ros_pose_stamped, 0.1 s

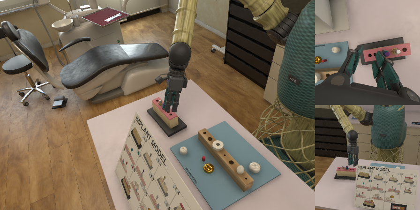R 732 -134 144, 28 5 -96, -30 -94 -13, 39. Base. Camera 982 544 794, -20 -72 -66, -92 37 -12
pose: {position: {x: 0.7320, y: -0.1341, z: 0.1439}, orientation: {x: -0.977, y: 0.161, z: -0.135, w: 0.047}}
gripper: {position: 0.0395}
base: {forward: 0.0000, left: 0.0000, turn_left: 0.000}

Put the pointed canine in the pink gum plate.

pose: {position: {x: 0.7162, y: -0.0752, z: 0.1447}, orientation: {x: -0.980, y: 0.000, z: -0.193, w: 0.044}}
base: {forward: -0.0001, left: 0.0000, turn_left: 0.000}
